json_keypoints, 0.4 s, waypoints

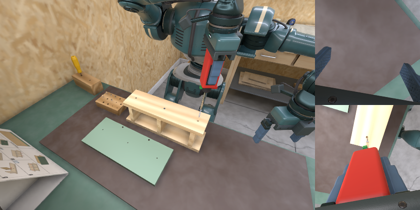R 381 136 1190, -1 0 -100, -88 -48 1, 42. L 361 375 1018, 0 0 -100, -51 86 0, 110. Base. Camera 773 189 1429, -62 -36 -70, -49 87 -2
{"right": {"points": [382.0, 136.8, 1309.6, 408.5, 151.2, 1189.4, 354.2, 121.7, 1189.8]}, "left": {"points": [361.0, 375.4, 1137.9, 328.2, 431.1, 1017.7, 393.8, 319.3, 1018.0]}, "base": [0.0, 0.0, 0.000]}

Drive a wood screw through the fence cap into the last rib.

{"right": {"points": [383.2, 135.2, 1310.6, 405.7, 147.5, 1190.6, 360.0, 122.8, 1190.7]}, "left": {"points": [360.8, 375.4, 1138.0, 328.0, 431.1, 1017.8, 393.8, 319.0, 1018.2]}, "base": [0.0, 0.1, 0.000]}
